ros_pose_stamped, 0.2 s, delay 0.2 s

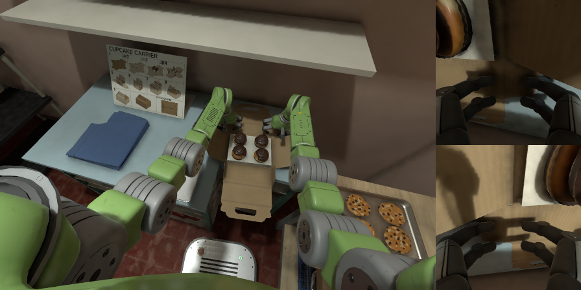R 695 -186 7, 24 14 -96, -2 99 13, 39, tips 19 -27 130, 18 28 130, -18 28 130, -18 -28 131. L 696 36 7, 24 -14 -96, 2 99 -14, 39, tips 18 27 129, 18 -28 131, -18 -28 130, -18 28 130. Base. Head 8 57. Camera 104 9 743, 54 8 -84, 14 -99 0
right_pose: {position: {x: 0.6951, y: -0.1864, z: 0.0073}, orientation: {x: -0.002, y: 0.990, z: 0.068, w: 0.123}}
right_gripper: {position: 0.0392}
right_thumb: {thumb_x: 0.0186, thumb_y: -0.0273, thumb_z: 0.1297}
right_index: {index_x: 0.0184, index_y: 0.0279, index_z: 0.1304}
right_middle: {middle_x: -0.0184, middle_y: 0.0278, middle_z: 0.1303}
right_ring: {ring_x: -0.0184, ring_y: -0.0285, ring_z: 0.1306}
left_pose: {position: {x: 0.6958, y: 0.0361, z: 0.0071}, orientation: {x: 0.002, y: 0.990, z: -0.069, w: 0.123}}
left_gripper: {position: 0.0395}
left_thumb: {thumb_x: 0.0184, thumb_y: 0.0274, thumb_z: 0.1295}
left_index: {index_x: 0.0184, index_y: -0.0281, index_z: 0.1305}
left_middle: {middle_x: -0.0184, middle_y: -0.0278, middle_z: 0.1301}
left_ring: {ring_x: -0.0184, ring_y: 0.0280, ring_z: 0.1302}
base: {forward: 0.0000, left: 0.0000, turn_left: 0.000}
head: {pan: 0.141, tilt: 0.995}

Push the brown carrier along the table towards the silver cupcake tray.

right_pose: {position: {x: 0.6946, y: -0.1820, z: 0.0042}, orientation: {x: -0.002, y: 0.990, z: 0.069, w: 0.122}}
right_gripper: {position: 0.0405}
right_thumb: {thumb_x: 0.0186, thumb_y: -0.0283, thumb_z: 0.1316}
right_index: {index_x: 0.0184, index_y: 0.0278, index_z: 0.1302}
right_middle: {middle_x: -0.0184, middle_y: 0.0280, middle_z: 0.1304}
left_pose: {position: {x: 0.6955, y: 0.0403, z: 0.0041}, orientation: {x: 0.002, y: 0.990, z: -0.070, w: 0.122}}
left_gripper: {position: 0.0403}
left_thumb: {thumb_x: 0.0184, thumb_y: 0.0284, thumb_z: 0.1315}
left_index: {index_x: 0.0184, index_y: -0.0280, index_z: 0.1301}
left_middle: {middle_x: -0.0184, middle_y: -0.0280, middle_z: 0.1302}
left_ring: {ring_x: -0.0184, ring_y: 0.0280, ring_z: 0.1309}
